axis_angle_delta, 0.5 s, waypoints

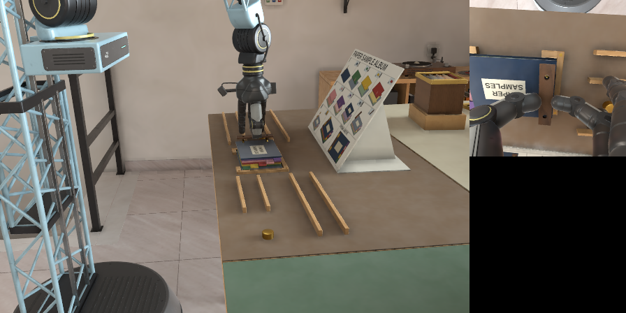R 580 -50 53, 1 -3 -100, -7 100 -3, 14, tips 0 -22 159, 30 95 176, 0 15 160, -30 95 176. Camera 526 -1330 448, -1 94 -34, 100 -1 -3

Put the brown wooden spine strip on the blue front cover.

position: 0.0 0.0 -1.3; rotation: -0.84 0.33 0.43 0.1; gripper: 0.0; thumb: 0.0 1.9 -1.2; index: 0.0 0.0 0.0; middle: 0.0 -2.7 -1.8; ring: 0.0 0.0 0.0
